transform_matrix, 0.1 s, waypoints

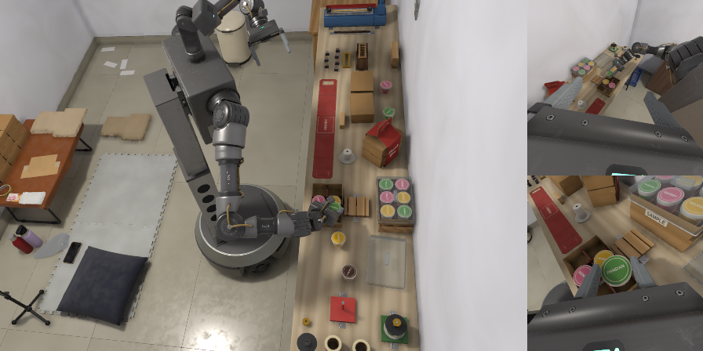R 325 -539 932, 68 39 -62, 50 -87 0, 53. L 311 -98 1378, -3 -87 -50, -99 10 -11, 110. Camera -107 -1326 2461, 13 57 -81, 91 -39 -13
right matrix: 0.534 0.501 0.681 0.325 0.311 -0.865 0.394 -0.539 0.787 0.001 -0.617 0.932; gripper: 0.053
left matrix: -0.148 -0.989 -0.029 0.311 -0.488 0.099 -0.867 -0.098 0.860 -0.115 -0.497 1.378; gripper: 0.110

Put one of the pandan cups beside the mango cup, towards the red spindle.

right matrix: 0.533 0.501 0.681 0.325 0.310 -0.865 0.393 -0.538 0.787 0.002 -0.617 0.910; gripper: 0.049
left matrix: -0.148 -0.988 -0.029 0.311 -0.488 0.098 -0.867 -0.098 0.860 -0.115 -0.497 1.378
